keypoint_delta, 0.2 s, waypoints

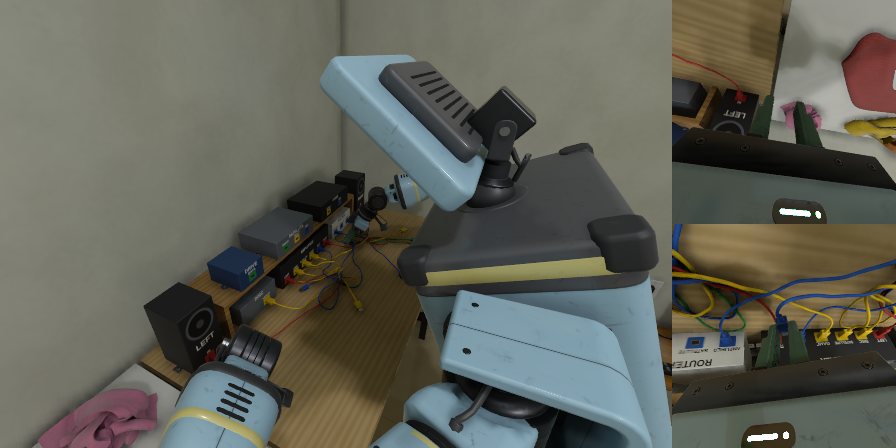R 38 638 1034, -51 86 6, -13 -1 -99, 13. L -221 566 351, -44 87 24, -47 0 -88, 28. Base. Camera 706, -1 48 88, 100 1 0

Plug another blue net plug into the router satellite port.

R524500542506499506503500533 L500500500 B500500500
